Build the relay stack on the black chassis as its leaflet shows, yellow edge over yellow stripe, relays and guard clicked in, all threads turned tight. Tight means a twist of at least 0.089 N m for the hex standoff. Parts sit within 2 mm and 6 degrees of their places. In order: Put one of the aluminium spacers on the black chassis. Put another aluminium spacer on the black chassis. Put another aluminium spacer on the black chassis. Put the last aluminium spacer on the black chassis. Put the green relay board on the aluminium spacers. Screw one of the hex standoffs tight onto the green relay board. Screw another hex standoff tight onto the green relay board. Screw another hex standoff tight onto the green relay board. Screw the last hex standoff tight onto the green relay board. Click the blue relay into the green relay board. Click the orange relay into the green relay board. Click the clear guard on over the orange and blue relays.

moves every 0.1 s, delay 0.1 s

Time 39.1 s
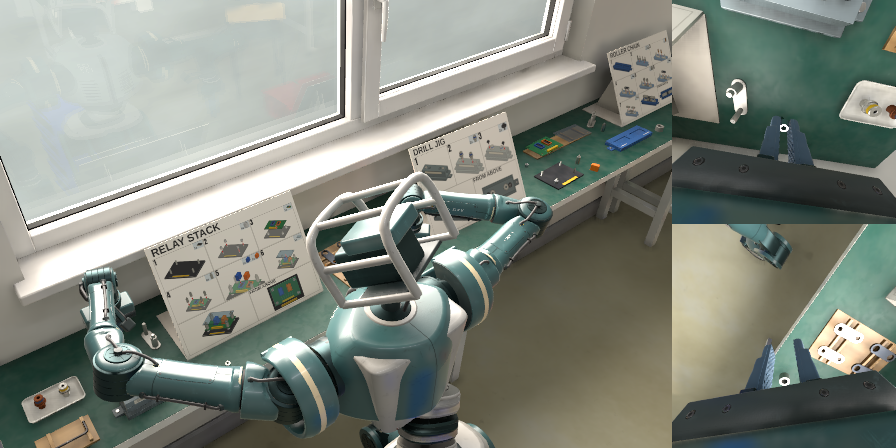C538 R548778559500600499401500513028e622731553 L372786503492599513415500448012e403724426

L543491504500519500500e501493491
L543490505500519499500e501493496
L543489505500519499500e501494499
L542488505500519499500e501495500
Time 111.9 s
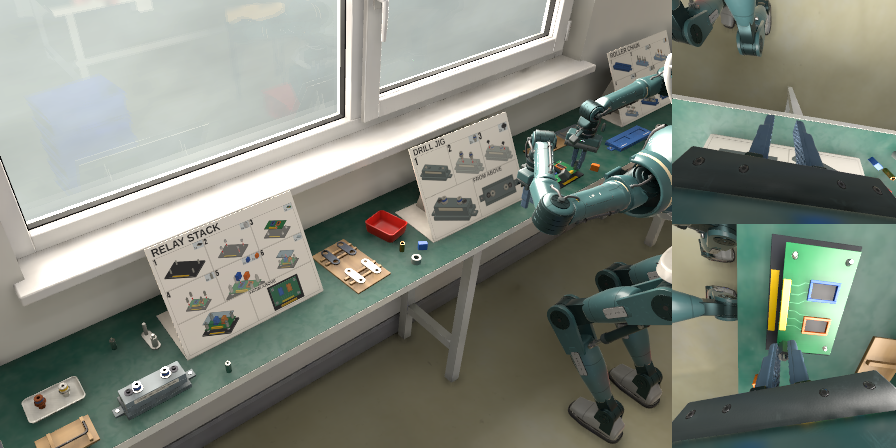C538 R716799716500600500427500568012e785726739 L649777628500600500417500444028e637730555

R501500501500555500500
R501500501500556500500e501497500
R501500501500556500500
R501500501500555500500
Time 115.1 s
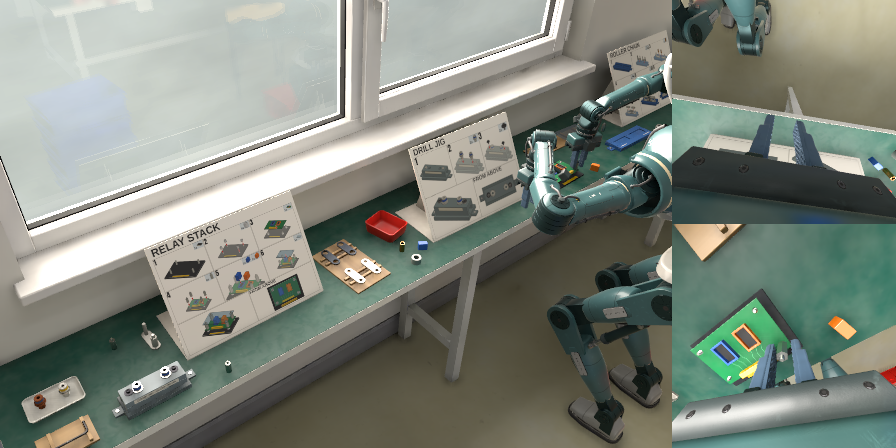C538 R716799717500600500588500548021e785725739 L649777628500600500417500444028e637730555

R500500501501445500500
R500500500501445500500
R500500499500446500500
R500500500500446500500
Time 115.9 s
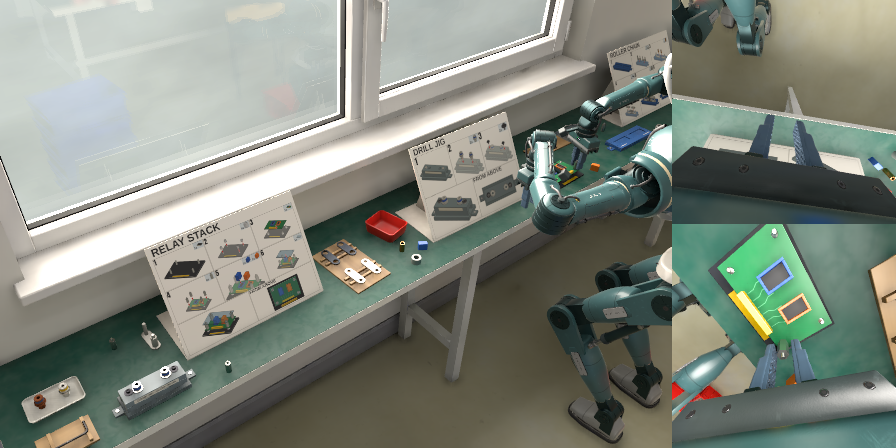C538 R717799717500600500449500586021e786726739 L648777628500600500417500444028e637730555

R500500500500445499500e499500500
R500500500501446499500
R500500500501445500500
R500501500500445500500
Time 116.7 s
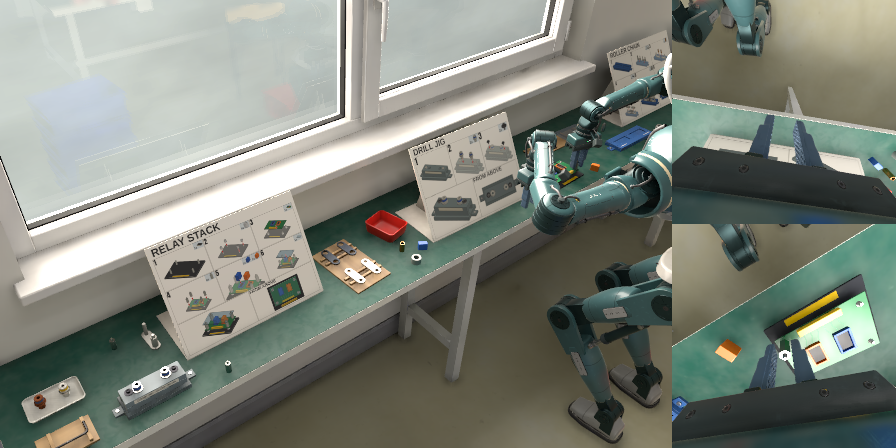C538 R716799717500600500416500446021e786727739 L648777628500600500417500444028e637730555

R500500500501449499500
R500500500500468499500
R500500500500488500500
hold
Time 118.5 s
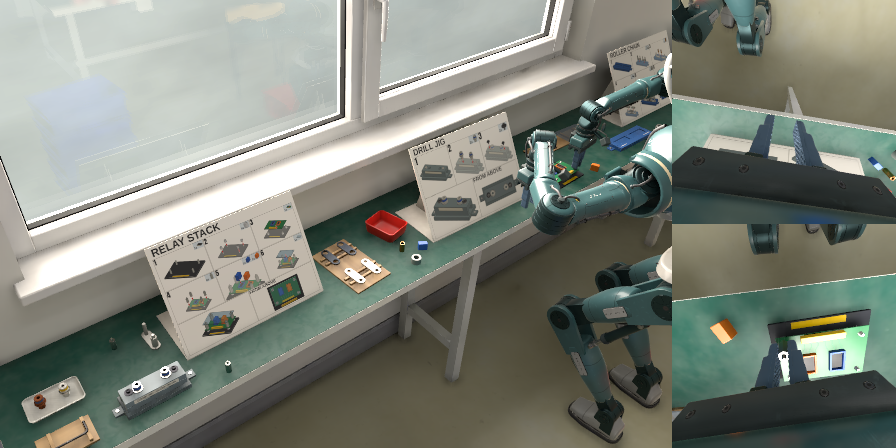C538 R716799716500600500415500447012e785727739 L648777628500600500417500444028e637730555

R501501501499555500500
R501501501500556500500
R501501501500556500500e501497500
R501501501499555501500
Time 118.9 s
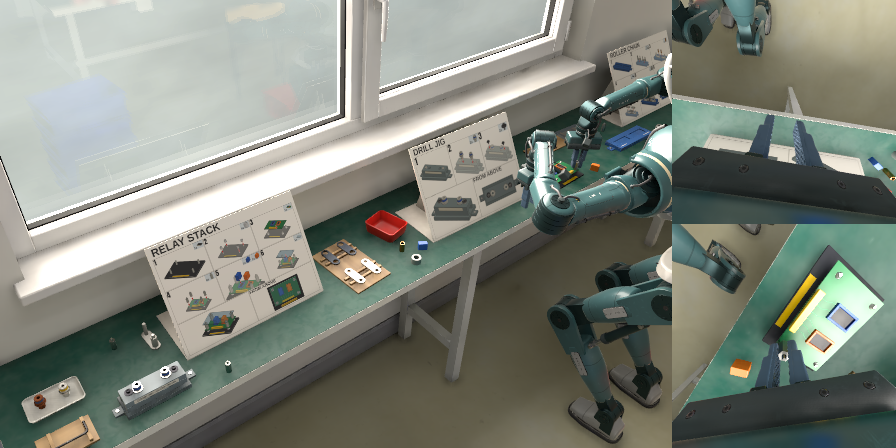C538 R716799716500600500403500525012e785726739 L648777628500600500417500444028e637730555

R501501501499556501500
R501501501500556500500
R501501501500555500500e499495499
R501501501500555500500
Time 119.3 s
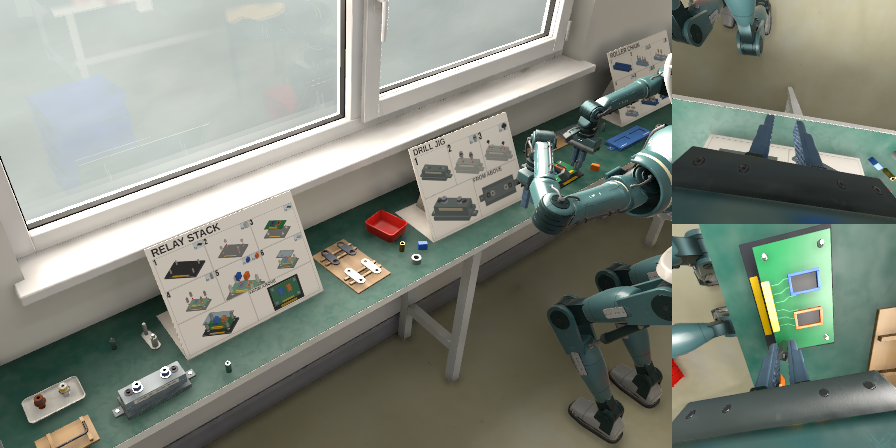C538 R716799716500600500451500587012e785725739 L649777628500600500417500444028e637730555

R501501501500555500500
R501501501500555500500
R501501501500555500500
R501501501500555500500
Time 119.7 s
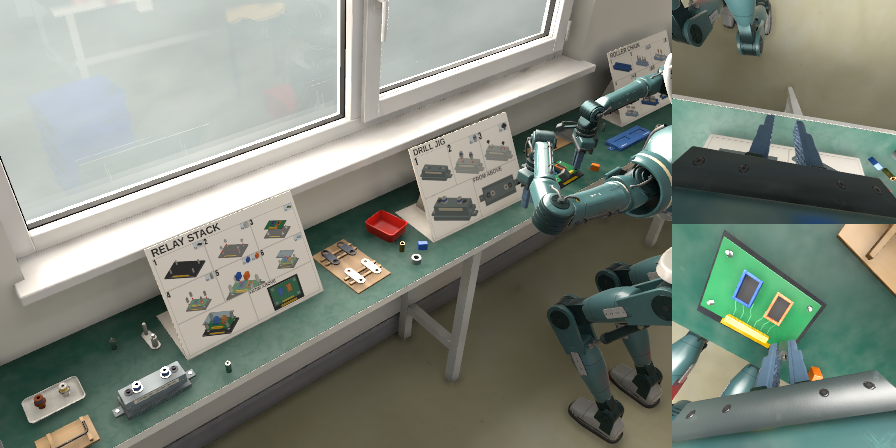C538 R716799716500600500529500596012e785725739 L648777628500600500417500444028e637730555

R501501501500555500500e501496500
R501501501500555500500
R501501501499555500500
R501501501499555500500
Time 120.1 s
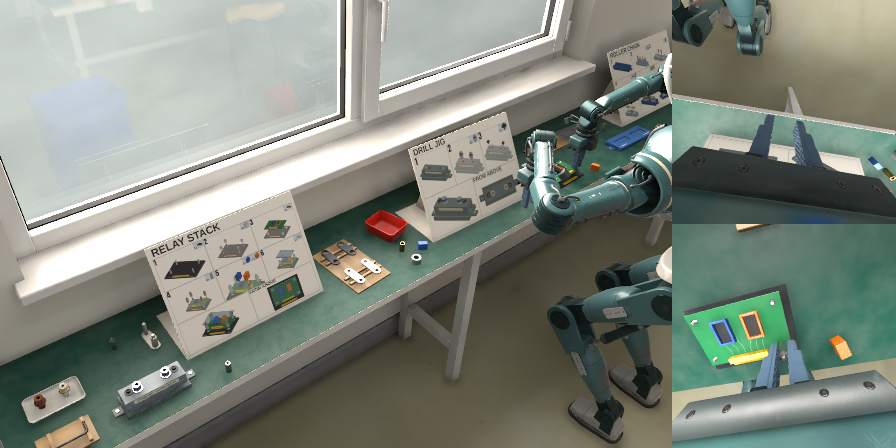C538 R716799717500600500589500545012e785724739 L648776628500600500417500444028e637730555

R501501501499555500500e500495499
R501501501499555500500
R501501501500555500500
R501501501500555501500
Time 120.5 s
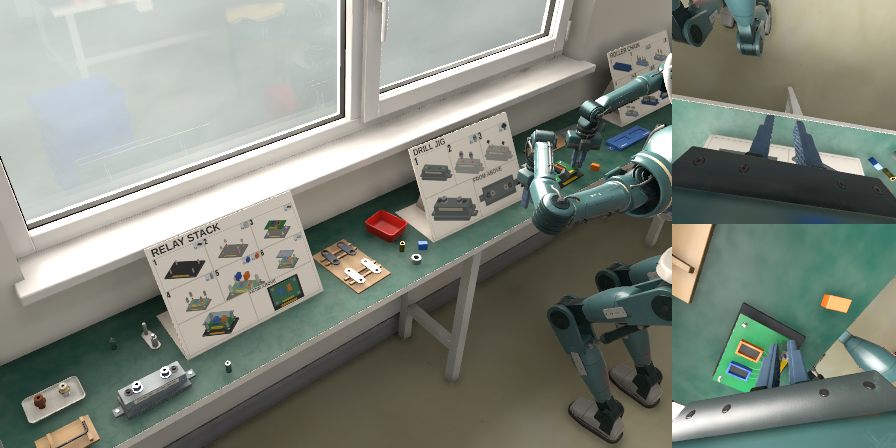C538 R716799717500600500594500467012e784722739 L648777628500600500417500444028e637730555

R501501501500551501500
R501501501500532501500
R501501501500512500500
hold
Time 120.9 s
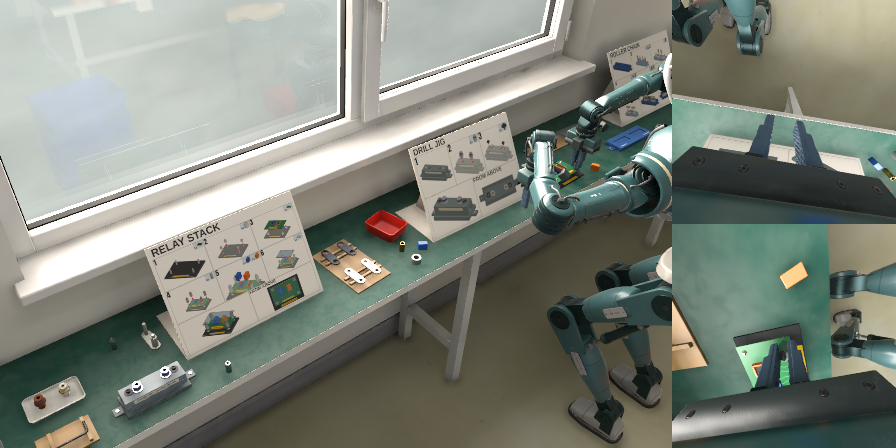C538 R716799717500600500560500420012e784722739 L648777628500600500417500444028e637730555

hold
R501501501500499500510
R501501501500499500509
hold
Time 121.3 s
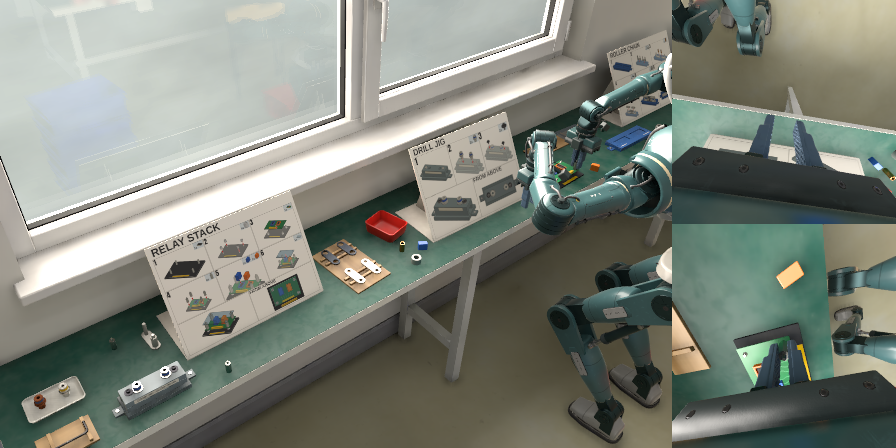C538 R716799717501600500560500420018e784722739 L648777628500600500417500444028e637730555

R500500500500500501500
R499500499500496501500
R500500499500478500500
R500500500500457500500e500500500
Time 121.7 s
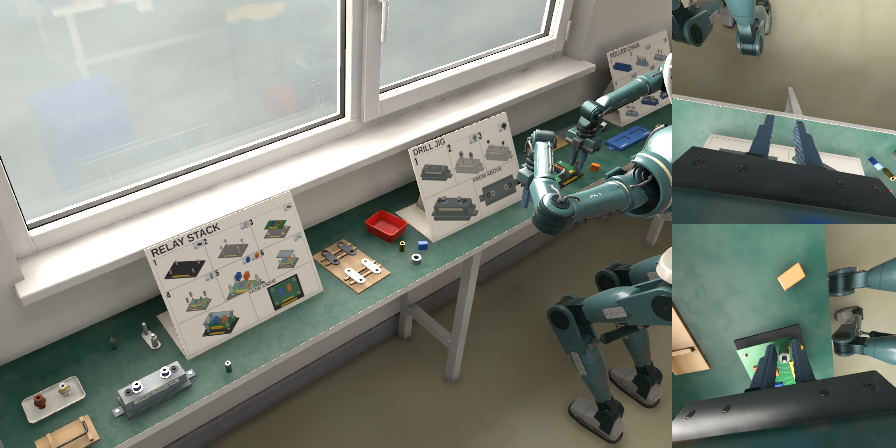C538 R716799717500600500565500424021e785723739 L649776628500600500417500444028e637730555

R500500500501447500500
R500500500501446500500
R501500500500446499500
R501500501500446500500
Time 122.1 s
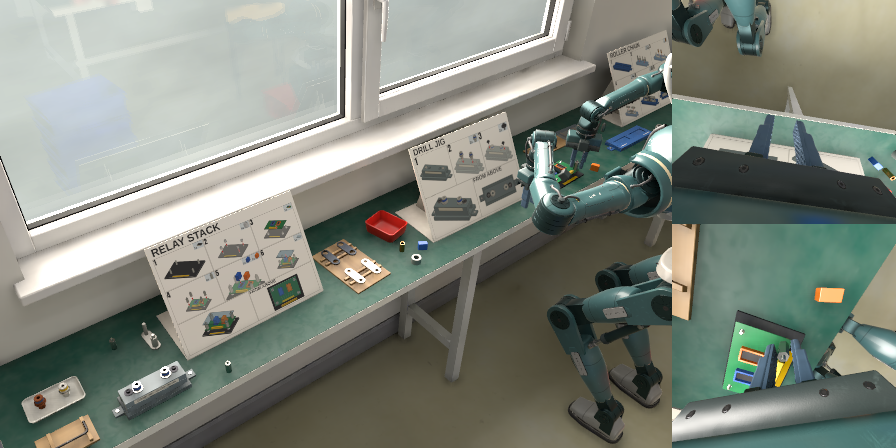C538 R717799717500600500599500489021e785724739 L648777628500600500417500444028e637730555

R500500500500445500500e500500500
R500500500501445500500
R500499500501445500500
R500500500500445500500
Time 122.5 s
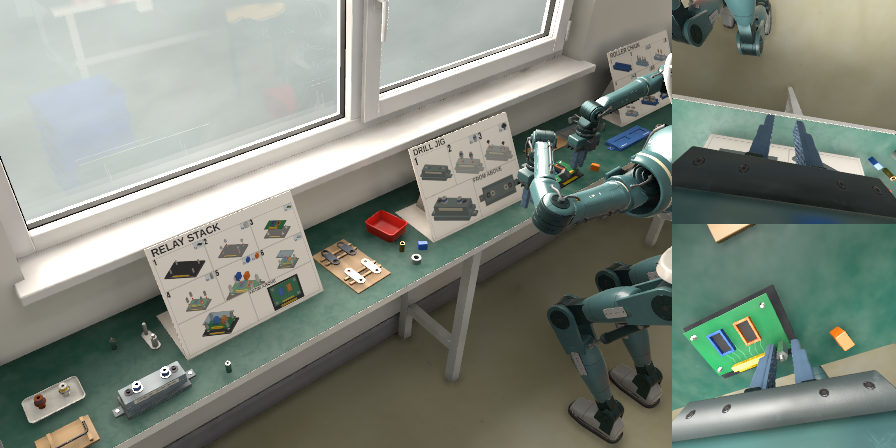C538 R717799717500600500576500564021e785724739 L648777628500600500417500444028e637730555

R500500500500446500500
R500500501501446500500e500501500
R500500501501445500500
R500500500500445500500
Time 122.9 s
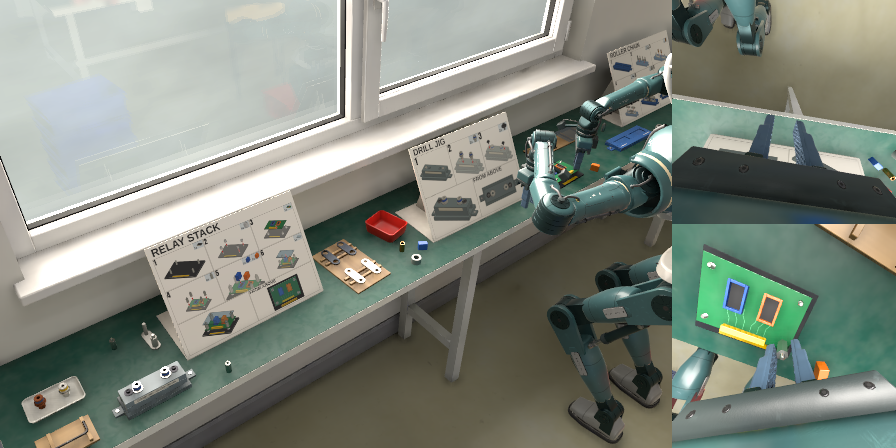C538 R717799717500600500507500600021e786725739 L649777628500600500417500444028e637730555

R500500500500446500500e501499500
R500500500500445500500
R499500500501445500500
R500500500501445500500
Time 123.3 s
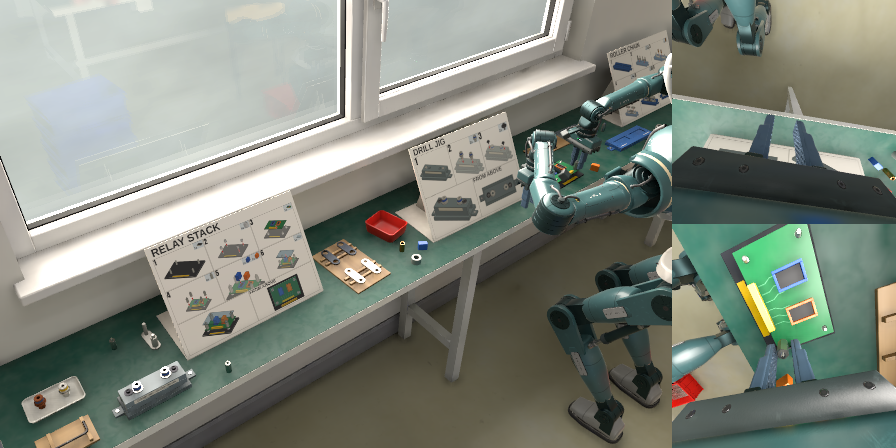C538 R717799717500600500432500574021e786726739 L648777628500600500417500444028e637730555

R500500500500446499500
R500500500500446499500e499500500
R499500500500445500500
R500500500501445500500
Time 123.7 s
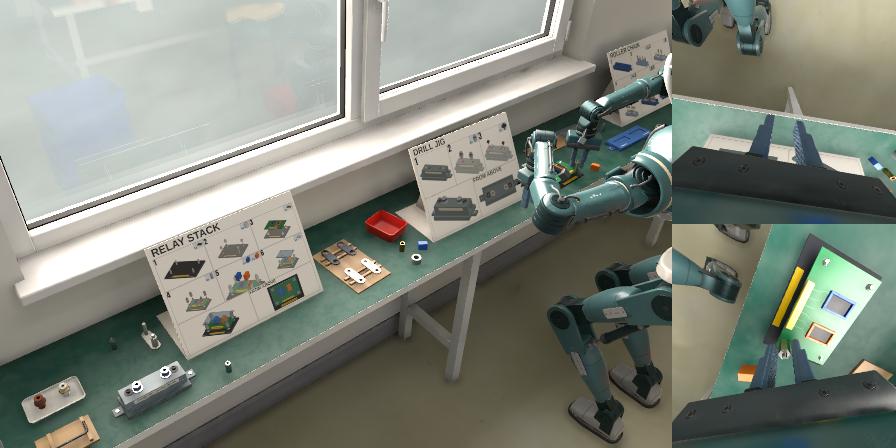C538 R717799717500600500400500503021e786727739 L648776628500600500417500444028e637730555

R500501500501446500500
R500500500500446500500e500501500
R500500500500445500500
R500500500501449500500
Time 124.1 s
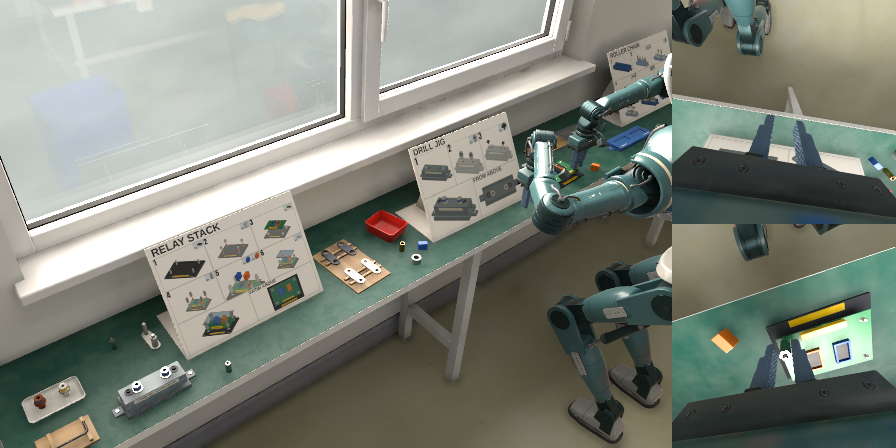C538 R717799717500600500429500430021e786728740 L649776628500600500417500444028e637730555

R500500500501468500500
R500500499500488499500
hold
R500500500500500500479
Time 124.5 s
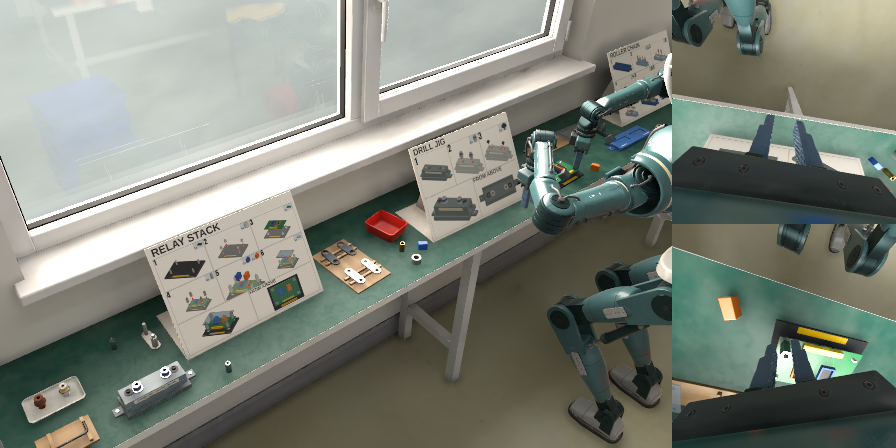C538 R716799717500600500461500408021e786728740 L649777628500600500417500444028e637730555

hold
hold
hold
R501500501500504500500
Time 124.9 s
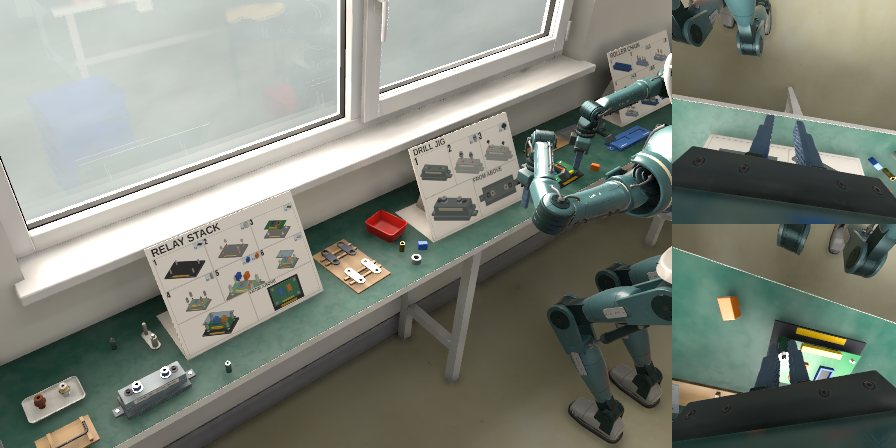C538 R716799717500600500461500408012e786728740 L648777628500600500417500444028e637730555

R501500501500522500500e501497500
R501500501500543500500
R501500501500553500500
R501500501499555500500e501499500
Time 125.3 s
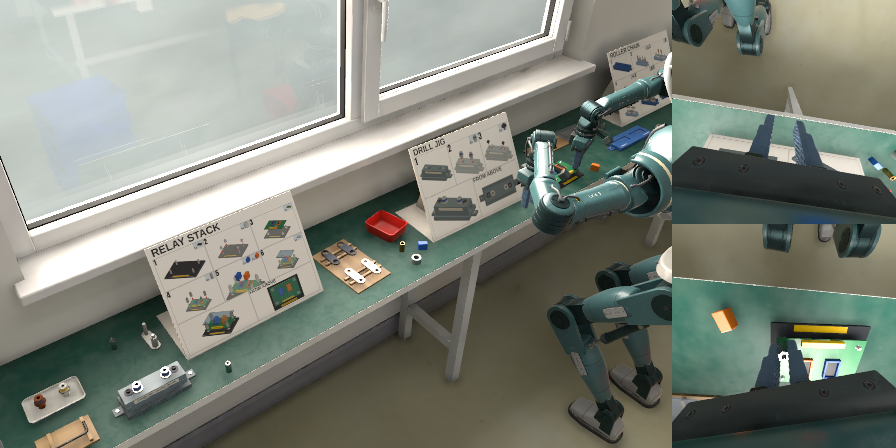C538 R716799716500600500428500431012e786727740 L648777628500600500417500444028e637730555

R501500501499555500500
R501500501499555500500
R501500501500555500500e502496500
R501500501500555500500
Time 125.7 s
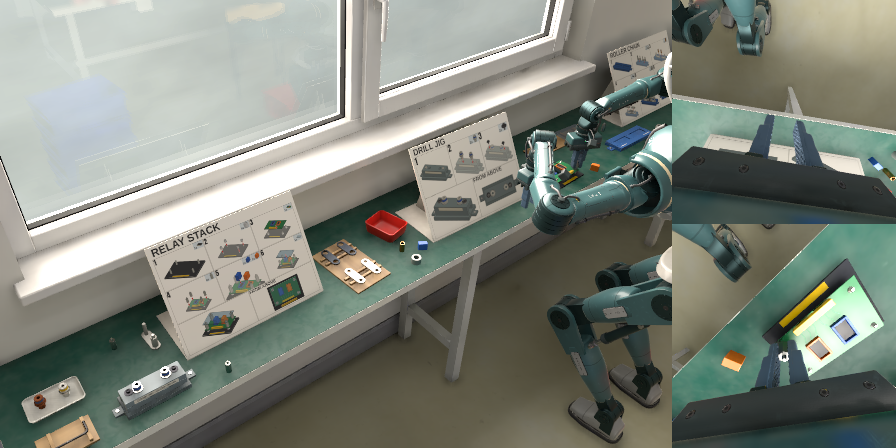C538 R716799716500600500400500503012e785727739 L648777628500600500417500444028e637730555

R501500501500555500500
R501500501500555500500
R501500501499555501500e502498500
R502500501499555501500
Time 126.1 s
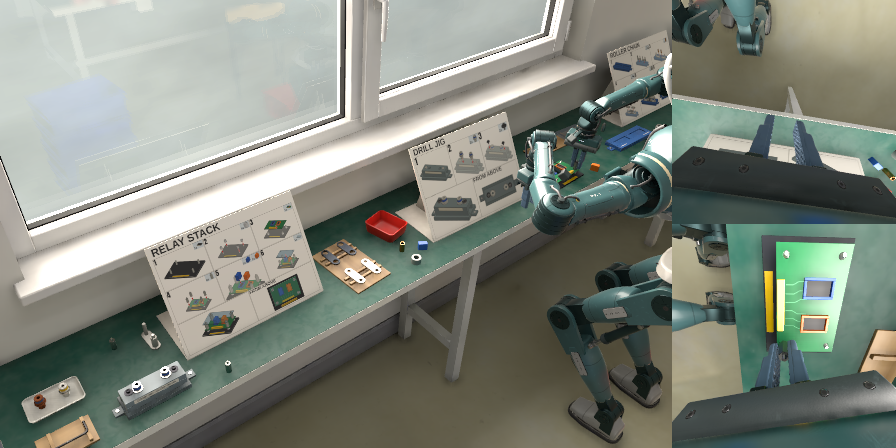C538 R716799716500600500433500574012e785726739 L648777628500600500417500444028e637730555

R502500501500555500500
R502500501500555500500
R502500501500555500500e499496499
R502500501499555500500
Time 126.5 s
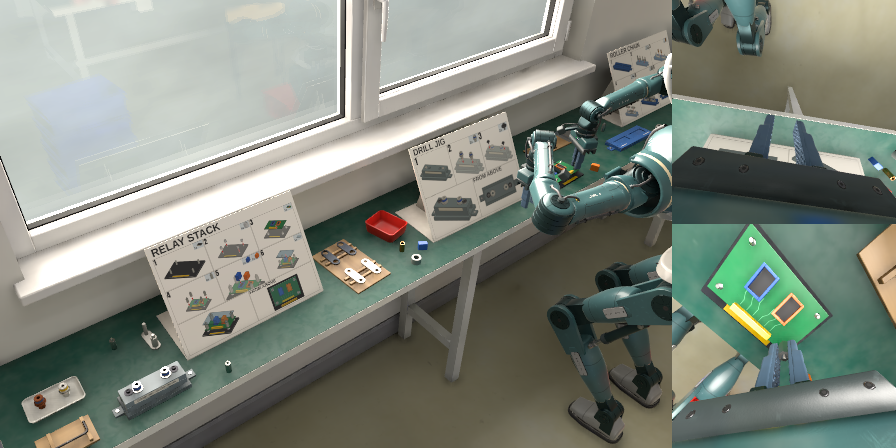C538 R716799717499600500506500600012e785725739 L648777628500600500417500444028e637730555

R502500501499555500500
R502500501499555500500
R501500500499555499500e498495499
R501500500499555499500
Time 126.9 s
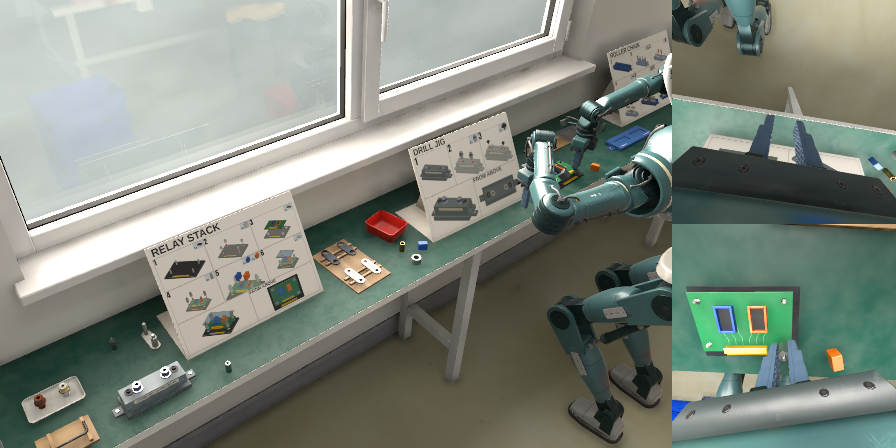C538 R716799717499600500575500566012e785724739 L648777628500600500417500444028e637730555

R501500500499555500500
R501500500499555500500
R501500500499555500500
R501500500499551500500
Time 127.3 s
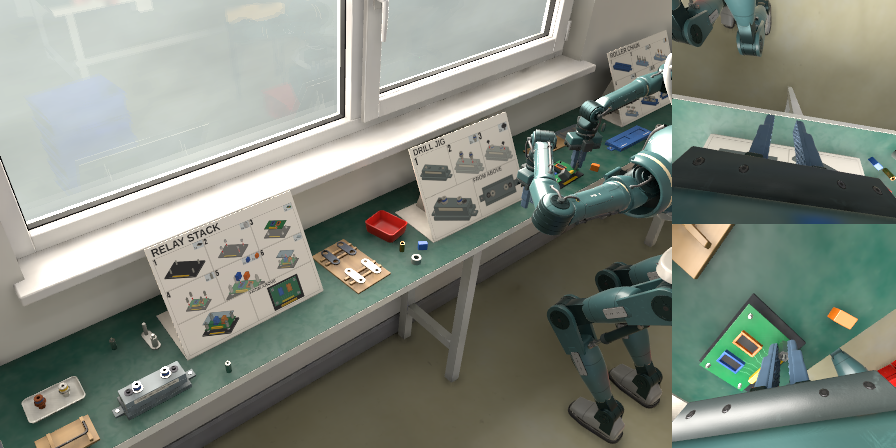C538 R716799717500600500600500492012e785724739 L648777628500600500417500444028e637730555

R501500501500533500500
R501500501500514500500
hold
hold
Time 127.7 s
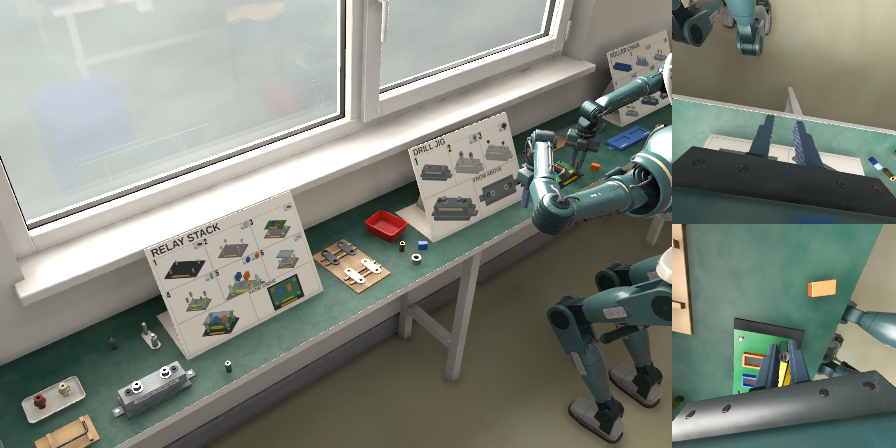C538 R716799717500600500589500454014e785724739 L648777628500600500417500444028e637730555

R501500500500500500514
hold
hold
hold
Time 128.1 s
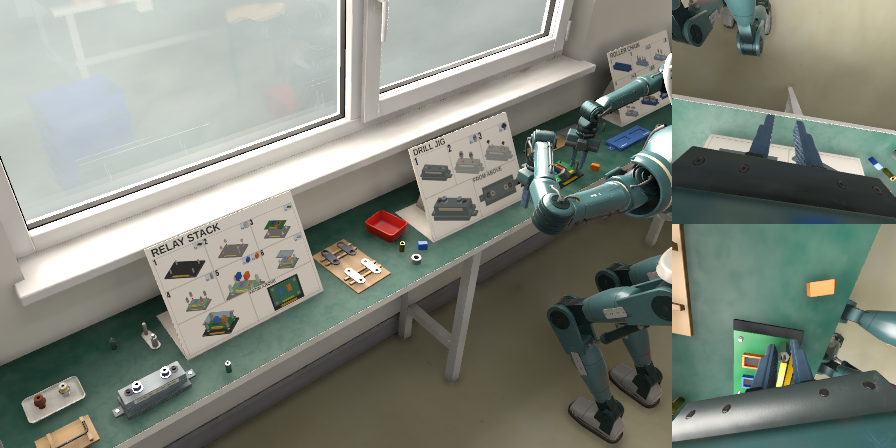C538 R717799717500600500589500454027e785724739 L649776628500600500417500444028e637730555

hold
R500496500
R500491500
R500482500e502488498
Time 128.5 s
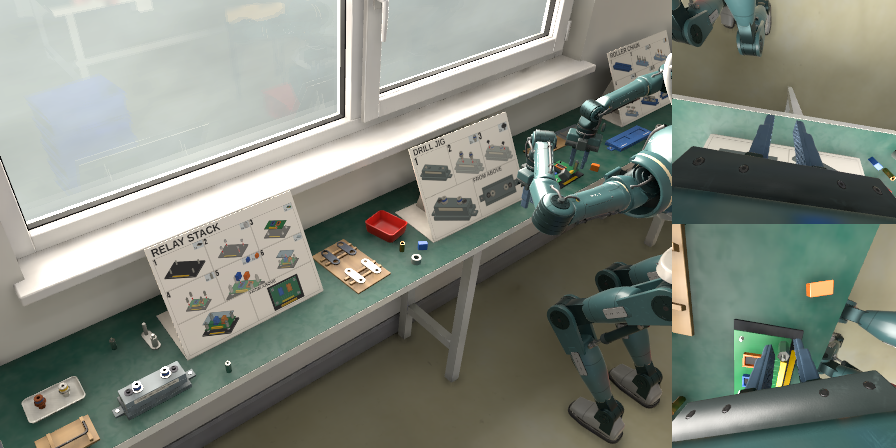C538 R717798717500600500589500454028e785723739 L649777628500600500417500444028e637730555

R502476503500497500500
R512478518501483500500
R524485535500468500500
R531492544500460499500
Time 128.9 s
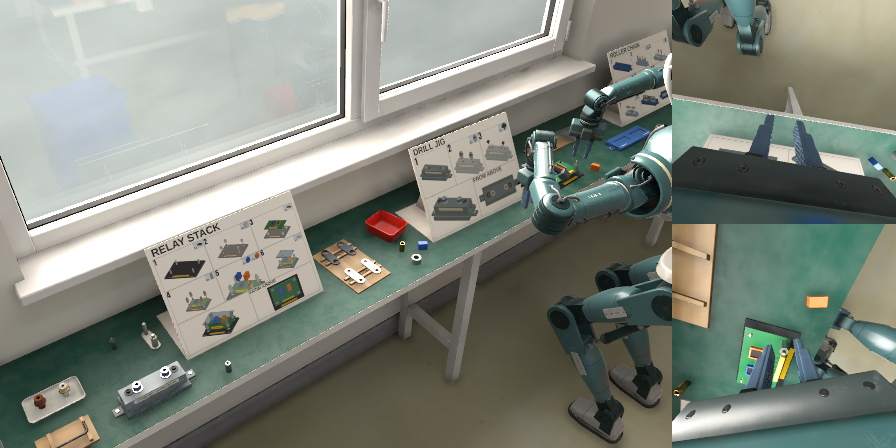C538 R722789724500600500597500477028e794720739 L648777628500600500417500444028e637730555

R532496546500457499500
R531499547501456500500
R532499547501455500500e532505496
R532499547501455500500
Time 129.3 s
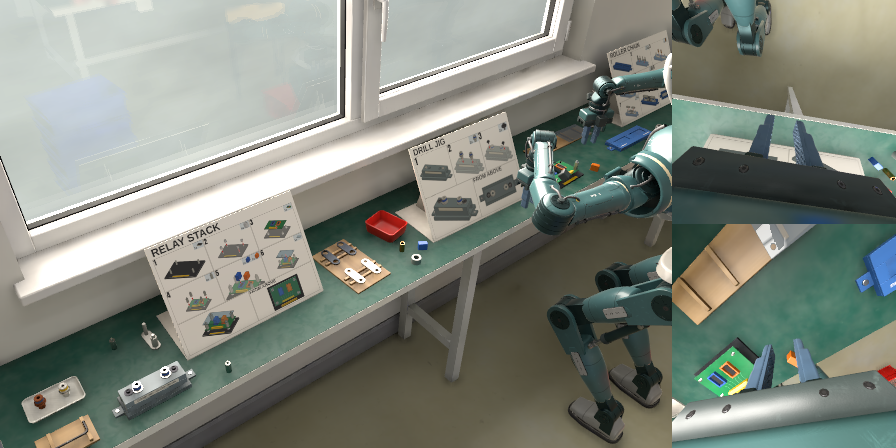C538 R735788744500600500592500539028e809723738 L649776628500600500417500444028e637730555

R531499547501456500500
R532500546501456499500
R532499547501456499500
R532499547501455500500
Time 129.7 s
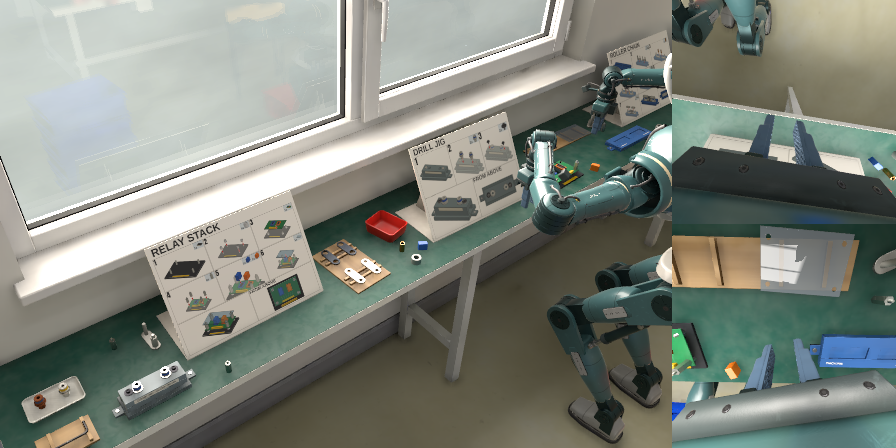C538 R749788764500600500550500587028e818726736 L649777628500600500417500444028e637730555

R531500546500455500500
R531499546501456500500e503501499
R531499546501456500500e498501501
R531501545501457500500e494501502
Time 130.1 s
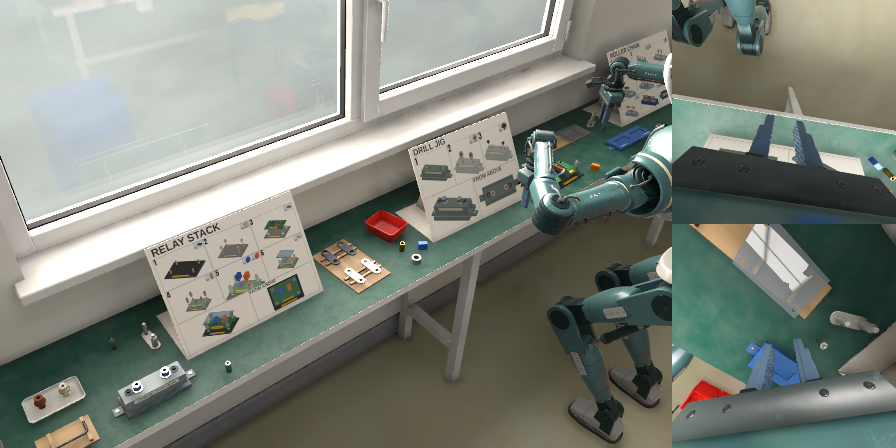C538 R762787784499600499487501599028e819727736 L648776628500600500417500444028e637730555

R528505542501460499500
R521508532501470499500
R512511519501481500500
R505510509501490500500
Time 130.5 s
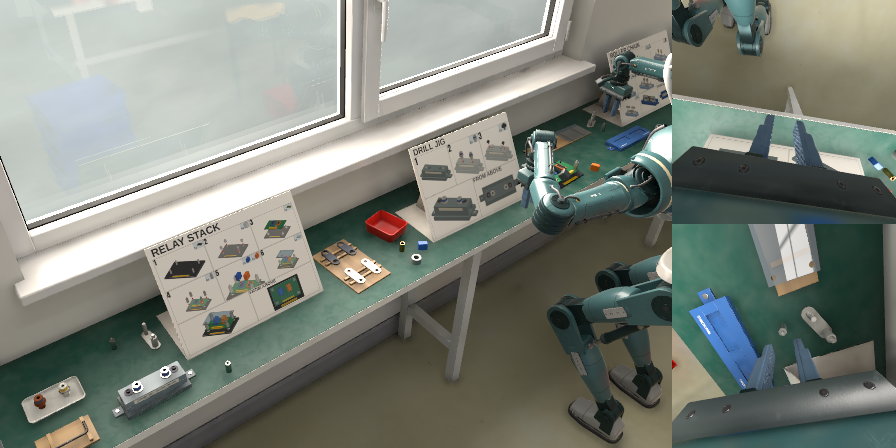C538 R772791798500600499446501584028e815729738 L648777628500600500417500444028e637730555

R501506503
hold
hold
hold
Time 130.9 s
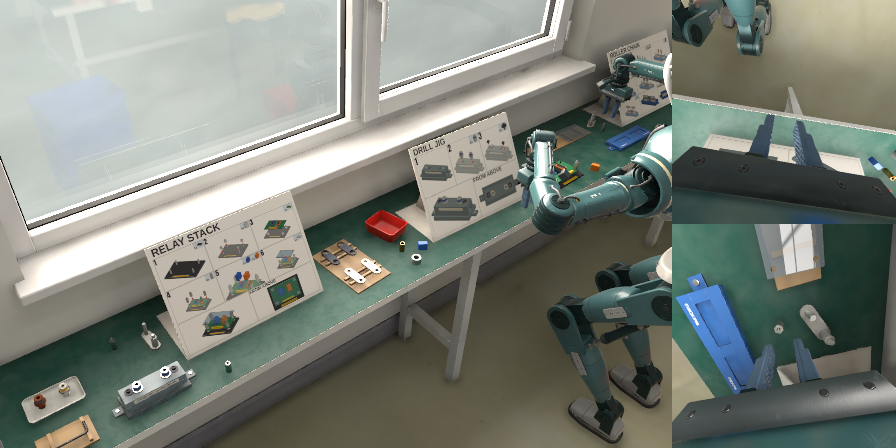C538 R772792799500600500443500582028e815730738 L648776628500600500417500444028e637730555

R496507496500497500500
R493514493500495500500
R492522492500494500500
R493525493500494500500
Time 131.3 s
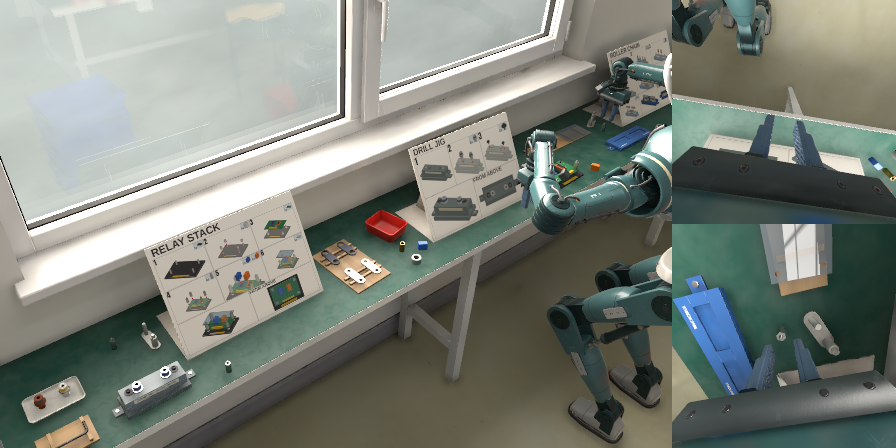C538 R770797796500600500438500579028e815732738 L648777628500600500417500444028e637730555

R496524495
R498517499
R499509500
R500503500
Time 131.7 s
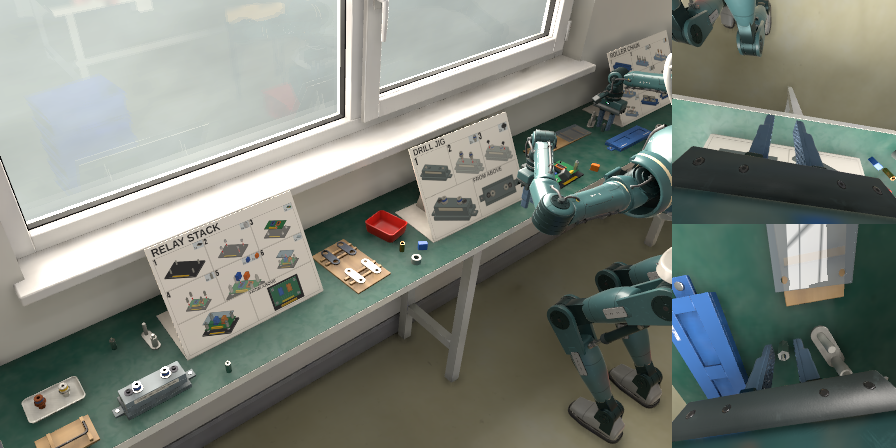C538 R769805795500600500436500577028e814735738 L648777628500600500417500444028e637730555

hold
R500499500500500500472
hold
R500500500
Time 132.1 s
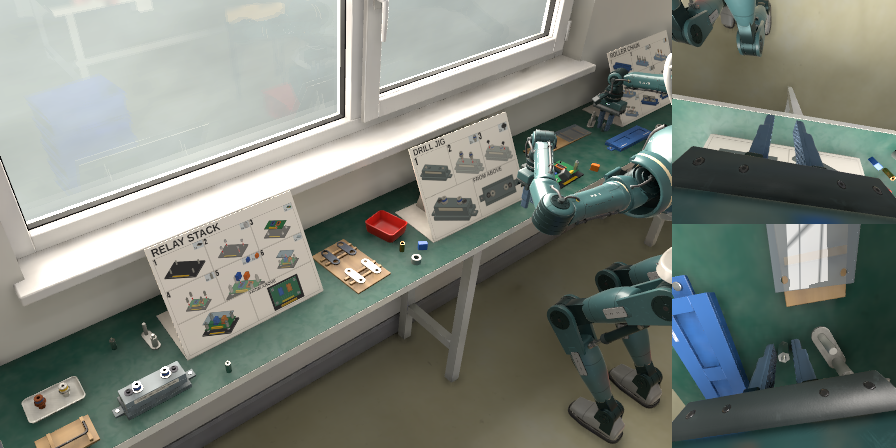C538 R769805795500600500436500577014e815735738 L648777628500600500417500444028e637730555

hold
hold
hold
R500496500
R500491500
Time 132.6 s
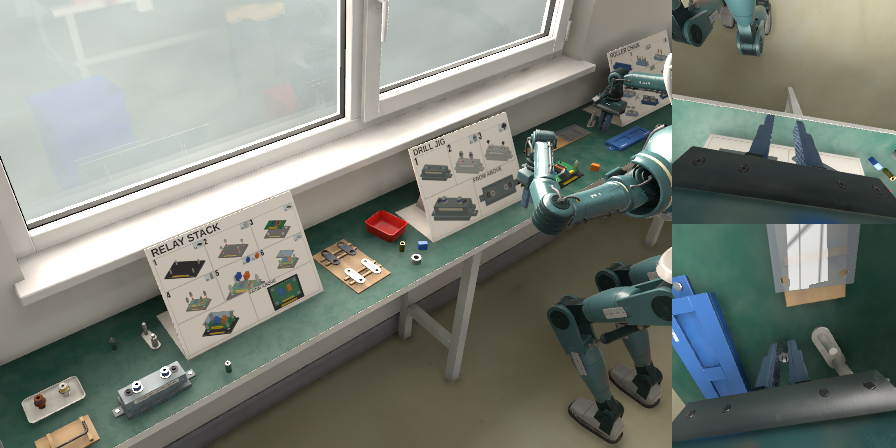C538 R769805795500600500436500577012e815734738 L648777628500600500417500444028e637730555

R500482500
R499474499500499500500
R493465493500493500500
R485462484500484500500
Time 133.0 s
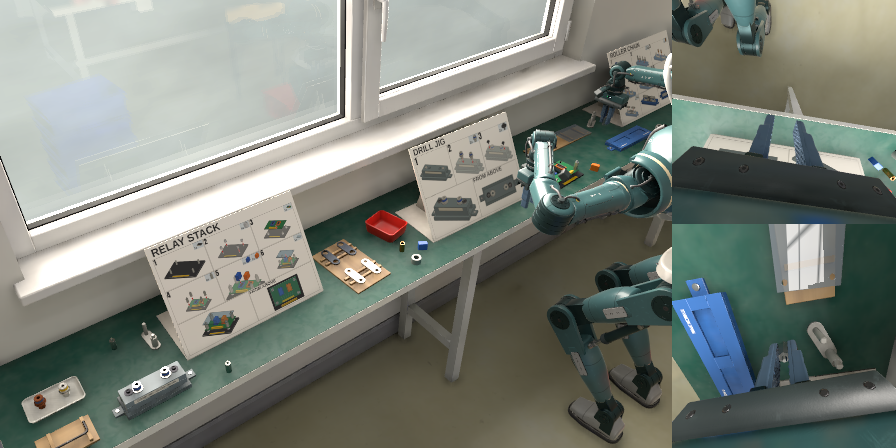C538 R768794794500600500433500574012e816731737 L649777628500600500417500444028e637730555

R476471474500475500500
R468484466500468500500
R464494463500464500500e496493500
R463498462500463500500
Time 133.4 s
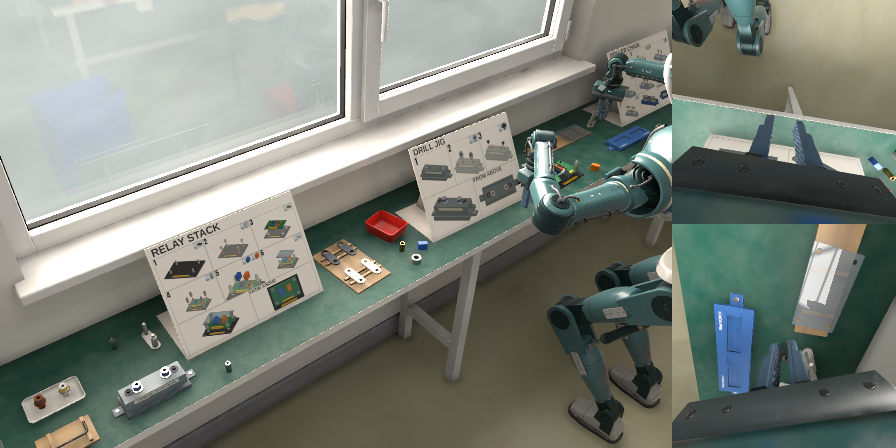C538 R755786781500600500407500538012e816727737 L649777628500600500417500444028e637730555

R464500462500464500500
R464501462500464499500
R463500462500463500500
R463500462500463500500
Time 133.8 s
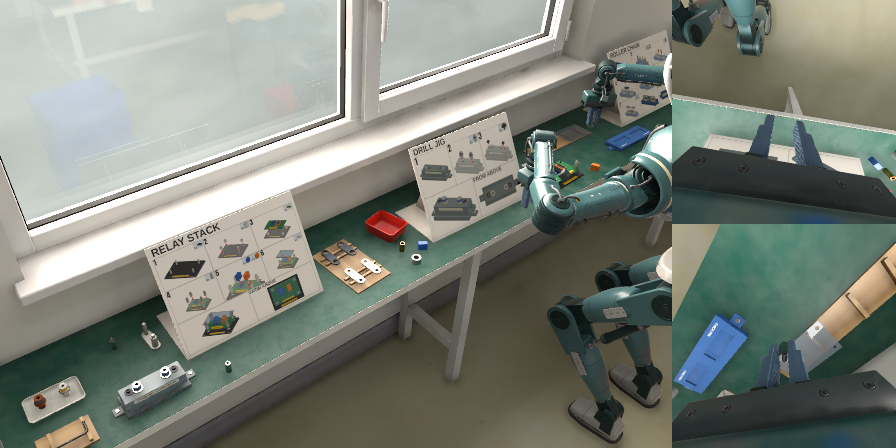C538 R740786765500600500401500484012e810726739 L648777628500600500417500444028e637730555

R463500462500463500500e474496504
R463500462500463500500e472495503
R464500462500464500500e470497502
R464501463500464500500e468500501
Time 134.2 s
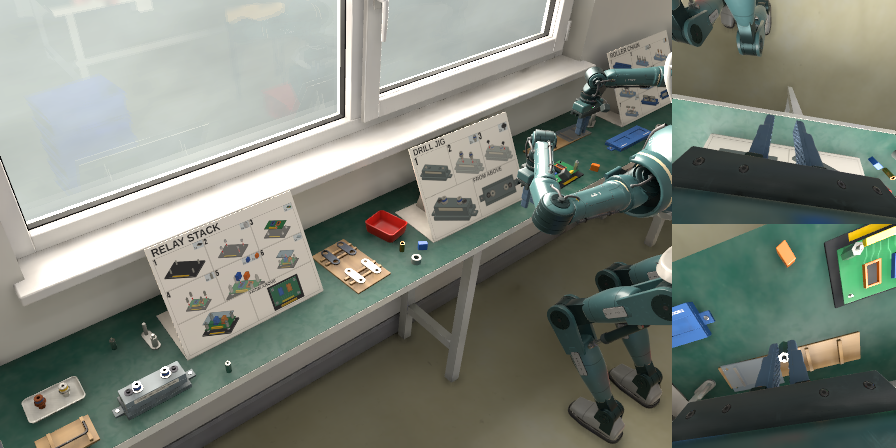C538 R724786748500600500424500435012e798725740 L649777628500600500417500444028e637730555

R464501462500463500500e467500500
R464502463500464500500e465500498
R468507467500468500500e467503497
R473514473500474500500e470505496
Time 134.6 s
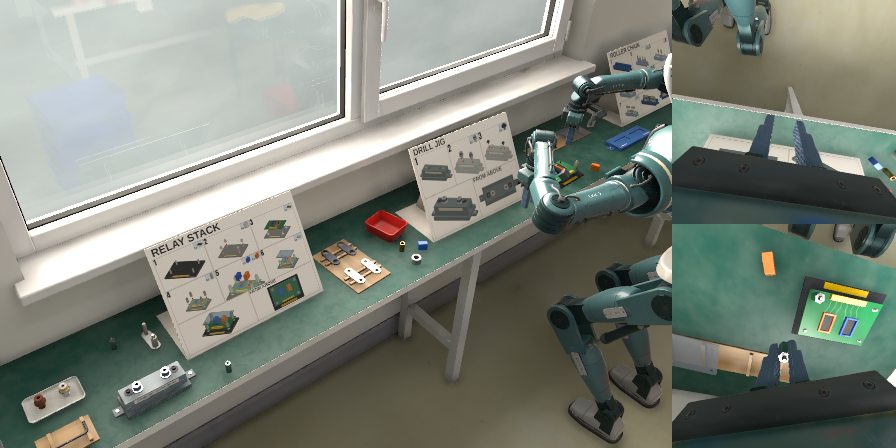C538 R709787733500600500467500406012e783725739 L648777628500600500417500444028e637730555

R484517483500484500500e483508498
R493517493500493500500e491508499
R498511499
R500506500
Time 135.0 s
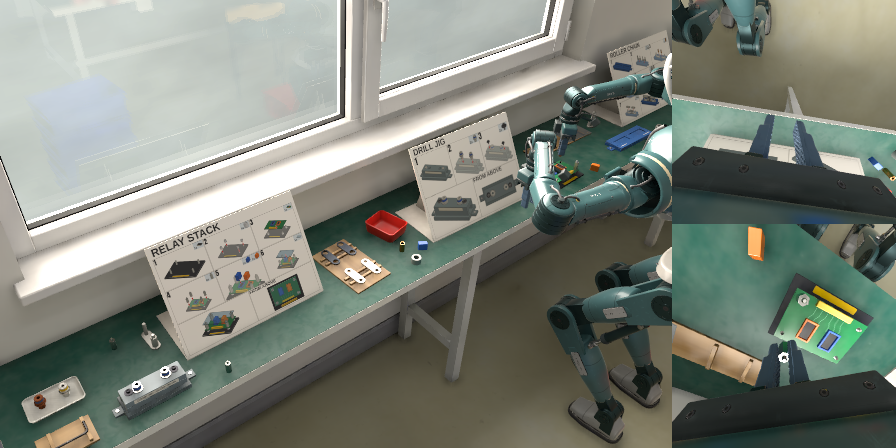C538 R705794728500600500482500402012e778728738 L649777628500600500417500444028e637731555

hold
R500501500
hold
hold
hold
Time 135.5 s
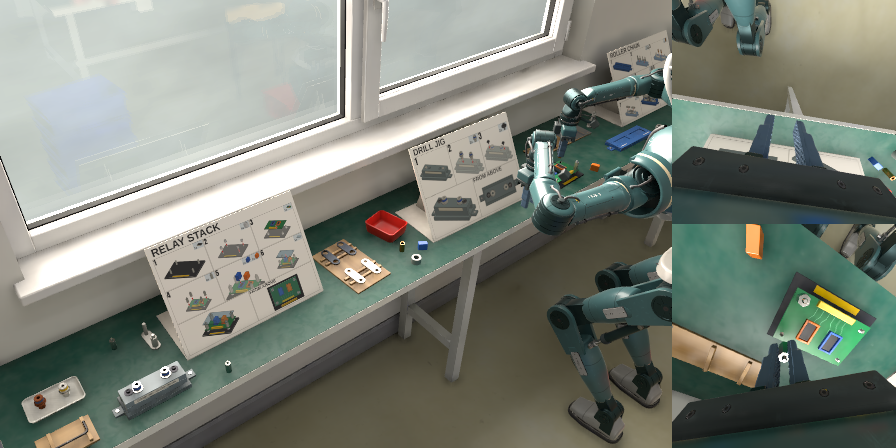C538 R705794728500600500481500402012e778728738 L648777628500600500417500444028e637731555

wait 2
R504503500
R507505500499500500500
R507507500
R505506500
R502506500
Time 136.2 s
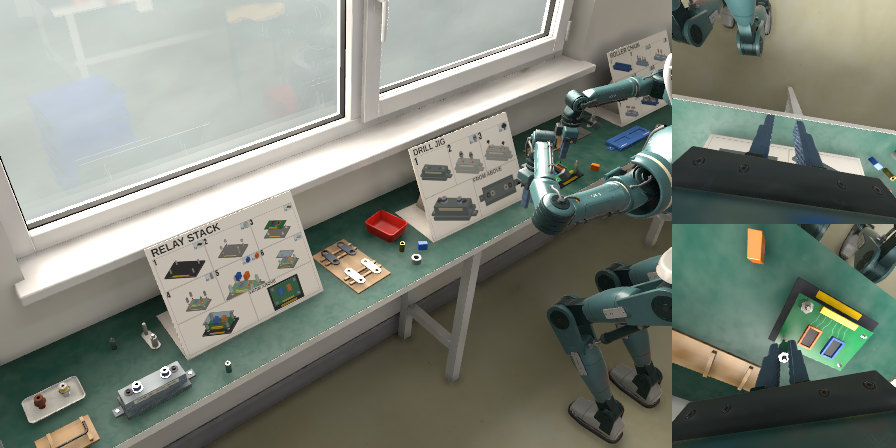C538 R707796728500600499481499402012e780729739 L649777628500600500417500444028e637731555

R501505500
R500505500
R500504500
R500503500
